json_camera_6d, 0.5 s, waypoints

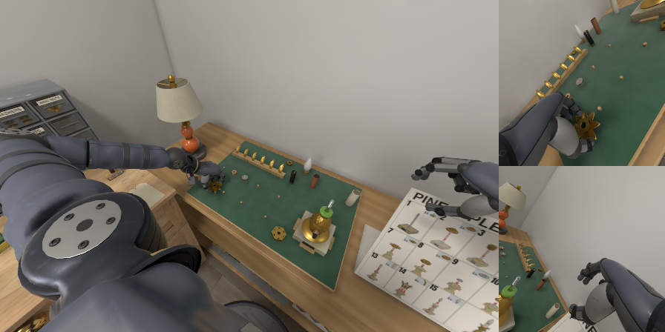R 359 50 353, -6 26 96, -8 -96 26, 46, tips 15 16 124, 23 78 125, 7 77 125, -10 40 66, -22 39 59. L -147 80 741, 0 70 71, -83 40 -39, 28, tips 15 -17 124, 15 -77 125, 6 -45 65, -10 -42 58, -22 -41 52. Base. Camera 612, 0 -70 -71
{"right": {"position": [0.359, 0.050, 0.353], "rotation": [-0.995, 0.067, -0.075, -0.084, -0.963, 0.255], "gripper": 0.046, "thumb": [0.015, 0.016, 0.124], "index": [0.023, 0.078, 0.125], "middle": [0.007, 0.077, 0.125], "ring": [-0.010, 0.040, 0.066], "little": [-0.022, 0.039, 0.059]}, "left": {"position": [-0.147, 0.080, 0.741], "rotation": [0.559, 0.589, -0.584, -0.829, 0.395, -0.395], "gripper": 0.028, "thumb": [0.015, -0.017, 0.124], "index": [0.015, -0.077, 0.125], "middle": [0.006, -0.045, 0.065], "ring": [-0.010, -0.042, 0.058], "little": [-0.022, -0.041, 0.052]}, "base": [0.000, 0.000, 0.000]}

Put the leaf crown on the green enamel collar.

{"right": {"position": [0.359, 0.050, 0.353], "rotation": [-0.995, 0.067, -0.075, -0.084, -0.963, 0.255], "gripper": 0.046, "thumb": [0.015, 0.016, 0.124], "index": [0.023, 0.077, 0.126], "middle": [0.007, 0.077, 0.125], "ring": [-0.010, 0.040, 0.066], "little": [-0.021, 0.039, 0.059]}, "left": {"position": [-0.145, 0.068, 0.728], "rotation": [0.559, 0.589, -0.583, -0.829, 0.397, -0.394], "gripper": 0.013, "thumb": [0.016, -0.025, 0.124], "index": [0.016, -0.069, 0.124], "middle": [0.006, -0.045, 0.065], "ring": [-0.010, -0.042, 0.058], "little": [-0.021, -0.041, 0.053]}, "base": [0.000, 0.000, 0.000]}
